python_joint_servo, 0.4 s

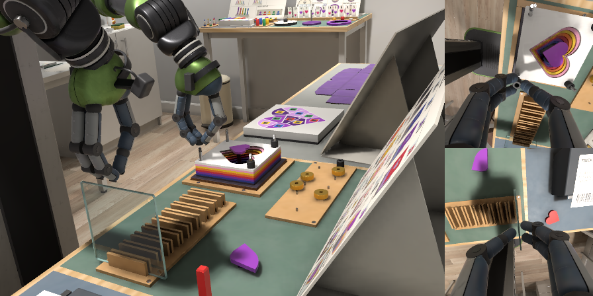R joints 4 -9 105 36 -97 91, 406 -188 167, 0 -7 -100, 0 -100 7, 7, tips 0 -13 145, 12 11 147, -12 11 147. L joints -26 -20 103 -22 -53 -140, 348 119 95, -7 -1 -100, 99 9 -7, 4, tips 0 11 145, 12 -10 146, -12 -10 146. Torso joints 827. Base. Camera 850 -637 414, -48 80 -36, 87 49 -8
right.servo_j([0.070, -0.151, 1.837, 0.634, -1.700, 1.582])
right.gripper.move(0.007)
right.move_thumb(0.000, -0.013, 0.145)
right.move_index(0.012, 0.011, 0.147)
right.move_middle(-0.012, 0.011, 0.147)
left.servo_j([-0.462, -0.356, 1.799, -0.388, -0.929, -2.442])
left.gripper.move(0.004)
left.move_thumb(0.000, 0.011, 0.145)
left.move_index(0.012, -0.010, 0.146)
left.move_middle(-0.012, -0.010, 0.146)
torso.move(0.827)
base.move(0.000, 0.000, 0.000)

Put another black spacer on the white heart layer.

right.servo_j([0.070, -0.151, 1.838, 0.634, -1.699, 1.582])
right.move_middle(-0.012, 0.011, 0.146)
left.servo_j([-0.464, -0.359, 1.795, -0.388, -0.926, -2.438])
left.gripper.move(0.000)
left.move_thumb(0.000, 0.005, 0.143)
left.move_index(0.012, -0.005, 0.145)
left.move_middle(-0.012, -0.006, 0.145)
